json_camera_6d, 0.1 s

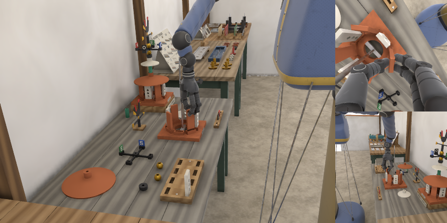R 113 -2 1677, 7 93 37, 52 28 -80, 6, tips 0 -14 176, 15 15 177, -15 14 178. Base. Camera 784, -6 -92 -38
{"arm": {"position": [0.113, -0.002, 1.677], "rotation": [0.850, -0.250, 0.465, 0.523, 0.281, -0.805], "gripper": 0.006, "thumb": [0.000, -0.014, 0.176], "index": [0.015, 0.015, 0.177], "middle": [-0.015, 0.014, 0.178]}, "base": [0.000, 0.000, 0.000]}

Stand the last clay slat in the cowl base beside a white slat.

{"arm": {"position": [0.113, -0.001, 1.677], "rotation": [0.850, -0.243, 0.468, 0.523, 0.276, -0.807], "gripper": 0.000, "thumb": [0.000, 0.003, 0.168], "index": [0.015, 0.002, 0.172], "middle": [-0.015, 0.000, 0.172]}, "base": [0.000, 0.000, 0.000]}
